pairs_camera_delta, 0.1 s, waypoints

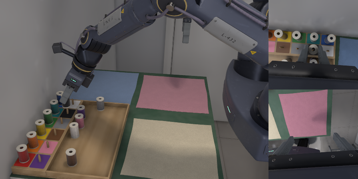R 182 -198 1038, -1 86 50, 13 -50 86, 110. L -215 22 919, -50 71 49, 13 -50 86, 25. Base. Camera 570, 1 -86 -50

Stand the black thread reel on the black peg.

R: position x=+0 y=+0 z=+0 | L: position x=+0 y=+2 z=+1 rotation rx=-0.3 ry=+0.3 rz=+0.0 grip=-3 | base forward=+0 left=+0 turn_left=+0.0
